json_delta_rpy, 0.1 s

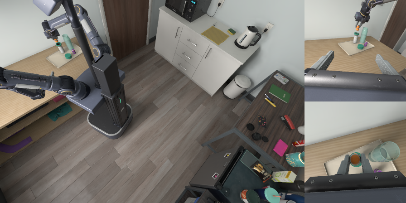R 663 -201 187, 47 -26 -84, -47 -88 1, 28. L 362 175 221, 64 -74 -20, -75 -66 8, 110. Base. Camera -665 452 1186, 15 -46 -88, -88 -47 10

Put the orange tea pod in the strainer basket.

{"right": {"position": {"x": 0.1, "y": 0.0, "z": -2.2}, "rotation": {"roll": 0.0, "pitch": 0.1, "yaw": -0.4}, "grip": 0.22}}
